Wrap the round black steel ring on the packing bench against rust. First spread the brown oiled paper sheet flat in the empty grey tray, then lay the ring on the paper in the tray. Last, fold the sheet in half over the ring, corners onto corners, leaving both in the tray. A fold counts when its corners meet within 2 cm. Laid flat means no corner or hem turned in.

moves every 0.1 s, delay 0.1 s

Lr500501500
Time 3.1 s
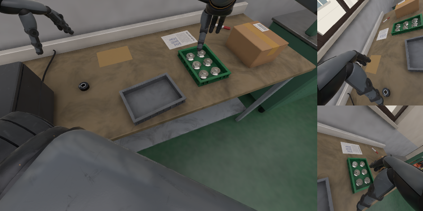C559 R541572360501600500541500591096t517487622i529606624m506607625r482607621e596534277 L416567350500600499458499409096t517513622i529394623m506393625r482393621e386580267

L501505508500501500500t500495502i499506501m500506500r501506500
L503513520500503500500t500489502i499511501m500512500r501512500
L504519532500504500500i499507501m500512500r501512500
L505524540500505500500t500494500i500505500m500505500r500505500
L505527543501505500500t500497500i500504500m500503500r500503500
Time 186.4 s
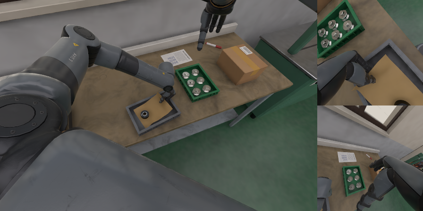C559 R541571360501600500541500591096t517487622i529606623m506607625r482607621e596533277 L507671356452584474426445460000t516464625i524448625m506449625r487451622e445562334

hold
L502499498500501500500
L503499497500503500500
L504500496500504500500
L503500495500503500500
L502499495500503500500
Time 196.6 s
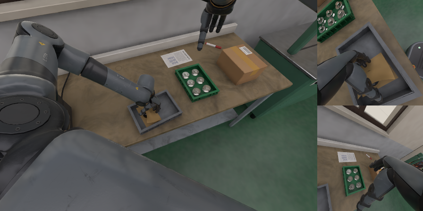C559 R541571360501600500541499591096t517487622i529606623m506607625r482607621e596533278 L486671339457586472428448453091t517507624i529397623m506400625r483400621e423557329

hold
Li500497500
Lm500493499
Li500498500
hold
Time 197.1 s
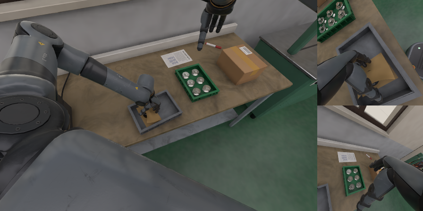C559 R541571360501600500541499591096t517487622i529606623m506607625r482607621e596533278 L486671339457586472428449453091t517507624i529398625m506400625r483400621e422557329

Li500498499
Li500498499
hold
Li500499499
Lm500494499
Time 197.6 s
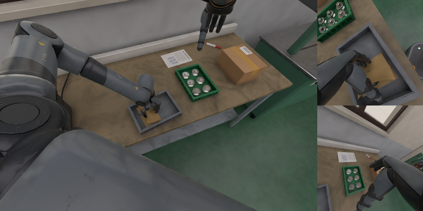C559 R541571360501600500541499591096t517487622i529606623m506607625r482607621e596533278 L486671339457586472428449453091t517507624i529399625m506400625r483400621e422557329

Li500500499
hold
hold
Li500501501m500493499
hold
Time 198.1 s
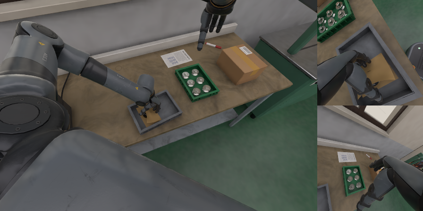C559 R541571360500600500541499591096t517487622i529606623m506607625r482607621e596533278 L486671339457586472428449453090t517507624i529399623m506400625r483400621e422557329

hold
Li500501501m500493499
hold
Lm500494499
Li500501500
hold
Lm500495499
hold
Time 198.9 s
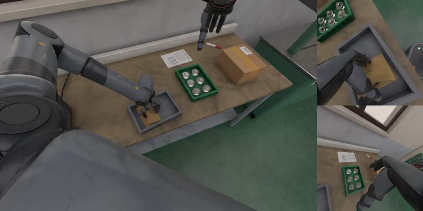C559 R541571360500600500541499591096t517487622i529606623m506607625r482607621e596533278 L486671339457586472428449453091t517507624i528400625m506399624r483400621e422557329

hold
hold
Lm500496500
hold
hold
Lm500496500
Lm500497500
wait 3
Lm500497501
hold
hold
Li500499500
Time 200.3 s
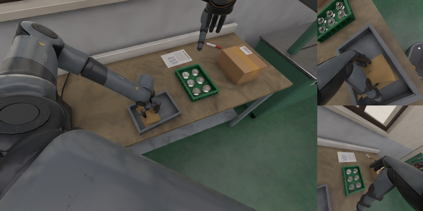C559 R541571360500600500541499591096t517487622i529606623m506607625r482607621e596533278 L487671339457586472428449453089t517507624i528401625m506400624r483400621e422557329

hold
hold
Li500498500
hold
Li500497499m500496500
hold
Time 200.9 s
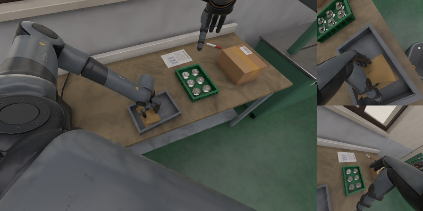C559 R541571360500600500541499591096t517487622i529606623m506607625r482607621e596533278 L487671339457586472428449453089t517507624i528402626m506400625r483400621e423557329

hold
Li500497499
Li500496499
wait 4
Li500496499
hold
Li500495498
hold
hold
hold
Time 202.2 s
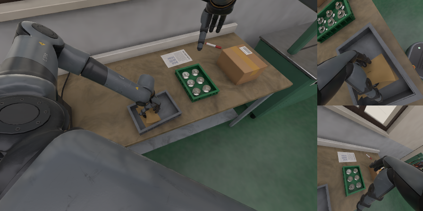C559 R541571360500600500541499591096t517487622i529606623m506607625r482607621e596533278 L486671339457586472428449453089t517507624i528401624m506400624r483400621e423557329

hold
Li500495499
hold
Li501494500
hold
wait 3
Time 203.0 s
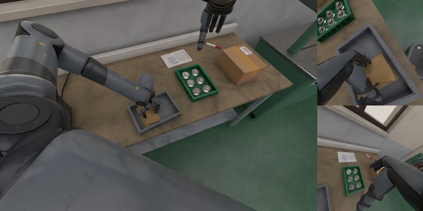C559 R541571360500600500541499591096t517487622i529606623m506607625r482607621e596533278 L486671339457586472428449453090t517507624i528401626m506399625r483400621e423557329

Li501493498
hold
L495508498i501493497
L496505498i501493497
L497500499i501492496m500498501
L498495499i501492496
L500490500i500497498
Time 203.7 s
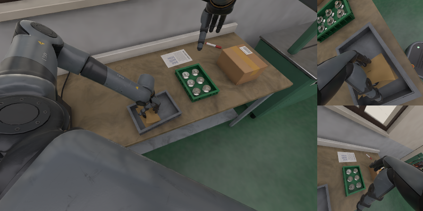C559 R541571360500600500541500591096t517487622i529606623m506607625r482607621e596533277 L486670338455585471429447454092t517507624i529398625m506397625r483400621e422557328

L505487502i500500499m500501500
L509487505i500501500m500503500
L513490507
L515494509
L516498510
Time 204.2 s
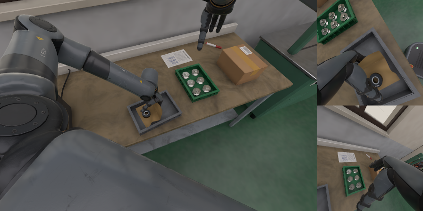C559 R541571360501600500541500591096t517487622i529606623m506607625r482607621e596533277 L490664341454584470430445454089t517507624i528402626m506399625r483400621e424554329

L515501509
L509501505
hold
hold
hold
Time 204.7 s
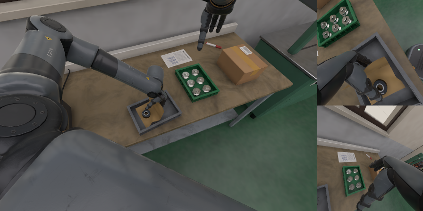C559 R541571360500600500541500591096t517487622i529606623m506607625r482607621e596533277 L495664344454584470430445454089t517507624i528402626m506399625r483400621e429556331

hold
hold
hold
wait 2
L500496501502505497500
L501492502504509493500
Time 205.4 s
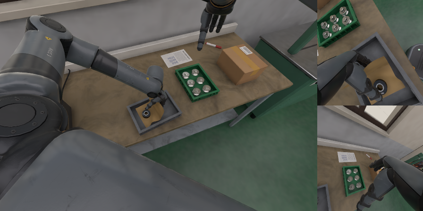C559 R541571360500600500541500591096t517487622i529606623m506607625r482607621e596533277 L495665344454584470430445454089t517507624i528402626m506399625r483400621e429556331

L501489503506506490500e484491494
L500486504507502489500
L501484504506500488500
L501484503506500487500
L501484504506500487500
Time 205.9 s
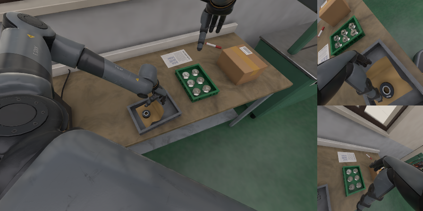C559 R541571360500600500541500591096t517487622i529606623m506607625r482607621e596534277 L496658346468593483418464455089t517507624i528402626m506399625r483400621e420552327

L501485504506500488500
L501488502505500491500
L501491501503500493500
L501496501502500496500
L500499500
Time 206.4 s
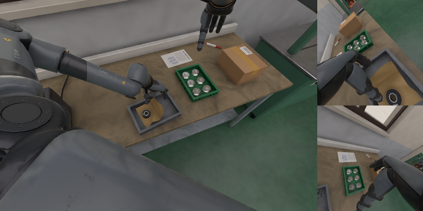C559 R541571360500600500541500591096t517487622i529606623m506607625r482607621e596534277 L497651348487599493413485453089t517507624i528402626m506399625r483400621e410550321

hold
hold
Li500498499
Li500497499m500507499r500501500
Lt500503499i500495498m500529493r502518499
Lt501505499i501492498m500549473r504547484
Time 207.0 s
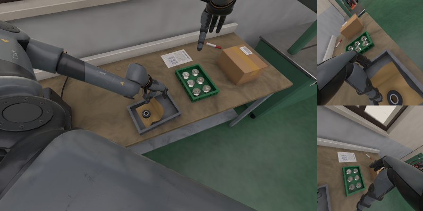C559 R541571360501600500541500591096t517487622i529606623m506607625r482607621e596534277 L497651348488599494413487453086t517507624i528403626m506405624r483402621e409550320

Lt501505499i501492498m500544459r504554460
Lt500504499m500524462r502535450
Lm500507482
Lm500502493
Lm500500495r500500496
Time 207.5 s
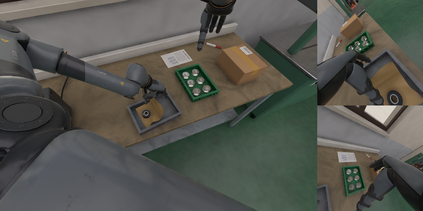C559 R541571360501600500541500591096t517487622i529606623m506607625r482607621e596534277 L497651348488599494413487453071t517513622i529395624m506456579r487460569e409550320

L500501500t500497501i499506501m500500496
L500505501t500495501i499509501
L500510502t500495502
L501514502t500496501i500505500
L501517503t500493501i500505500
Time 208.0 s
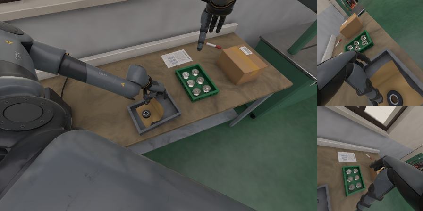C559 R541571360501600500541500591096t517487622i529606623m506607625r482607621e596534277 L497654349488599494413486453061t517508623i528404625m506456575r487460567e410552321

L500514503t500494500i500505500
L500510502t500495500i500505500
Lt500497500i500505500
L500501500t500495500i500505500
Li500505500
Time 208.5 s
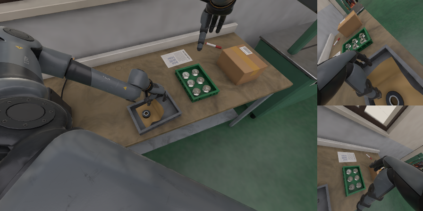C559 R541571360501600500541500591096t517487622i529606623m506607625r482607621e596534277 L497660350488599494413487453050t517500624i527412625m506456575r487460567e411556321

Lt500496500i500505500
Lt499496500i499505500
Li499505500
Lt500497500i500505500
Lt500497500i499505500
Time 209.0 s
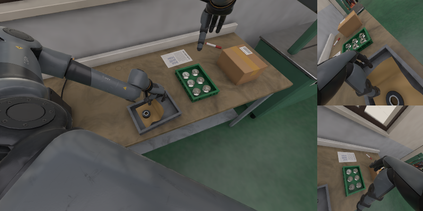C559 R541571360501600500541500591096t517487622i529606623m506607625r482607621e596534277 L497660350488599494413487453039t517494624i527420625m506456575r487460567e411556321

Li499505500
Lt500497500i500505500
Lt500497500i499505500
Lt500496500i500505500
Lt500496500i500505500
